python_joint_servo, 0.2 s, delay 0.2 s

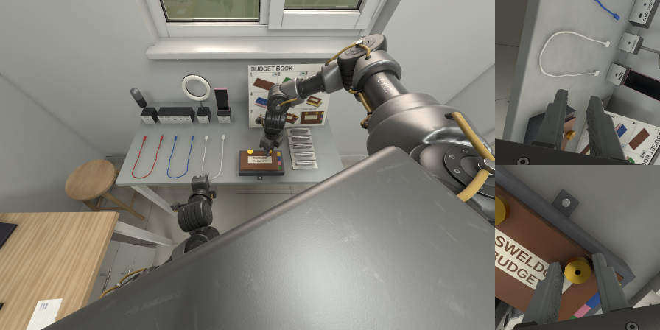R joints 83 41 -120 96 -56 -9 -61, 478 -336 60, 0 0 -100, 42 -91 0, 31. L joints 15 7 -78 114 71 -59 -105, 438 -24 130, 75 -31 -58, 55 -19 82, 21. Torso joints 769. Base. Camera 110 -31 728, 45 -23 -86, -46 -89 0
right.servo_j([1.441, 0.724, -2.098, 1.682, -0.973, -0.163, -1.070])
right.gripper.move(0.031)
left.servo_j([0.267, 0.120, -1.364, 1.994, 1.236, -1.036, -1.825])
left.gripper.move(0.021)
torso.move(0.769)
base.move(0.000, 0.000, 0.000)

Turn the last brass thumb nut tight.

right.servo_j([1.484, 0.702, -2.182, 1.683, -0.917, -0.132, -2.035])
